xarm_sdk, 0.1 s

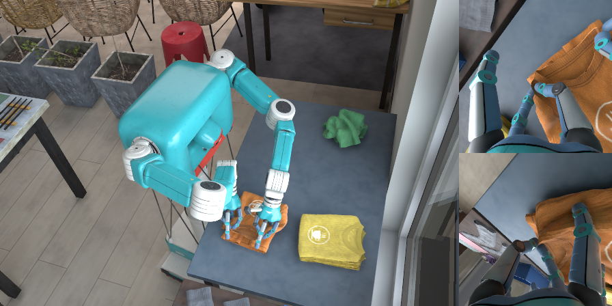R 309 -212 57, 20 -47 -86, 91 41 -1, 0, tips 0 -1 123, 76 0 122, 0 12 122, -75 0 122. L 435 -198 60, -4 -52 -86, -99 -9 10, 0, tips 0 7 122, 75 0 122, 0 -1 123, -87 0 116. Base. Camera 841 -870 1369, -40 54 -74, 87 48 -12
right.set_servo_cartesian([308.7, -212.3, 57.1, -179.1, 30.5, 115.0])
right.set_gripper_position(0)
right.move_thumb(0.0, -0.9, 122.7)
right.move_index(75.8, 0.0, 122.0)
right.move_middle(0.0, 11.6, 122.1)
right.move_ring(-75.1, 0.0, 121.9)
left.set_servo_cartesian([434.7, -197.6, 59.6, 173.6, -30.5, -81.6])
left.set_gripper_position(0)
left.move_thumb(0.0, 7.3, 121.6)
left.move_index(75.1, 0.0, 122.1)
left.move_middle(0.0, -1.4, 123.0)
left.move_ring(-87.3, 0.0, 115.9)
base.move(0.0, 0.0, 0.0)

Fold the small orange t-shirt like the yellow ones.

right.set_servo_cartesian([309.2, -228.0, 59.0, -178.2, 32.9, 115.4])
right.move_thumb(0.0, 28.2, 95.6)
right.move_index(75.6, 0.0, 122.1)
right.move_middle(0.0, -28.1, 85.2)
right.move_ring(-75.1, 0.0, 121.8)
left.set_servo_cartesian([435.4, -214.2, 61.4, 173.6, -33.0, -81.6])
left.set_gripper_position(2)
left.move_thumb(0.0, -20.7, 98.6)
left.move_index(75.0, 0.0, 122.2)
left.move_middle(0.0, 37.1, 79.2)
left.move_ring(-85.3, 0.0, 117.5)
base.move(-0.3, 0.0, 0.0)
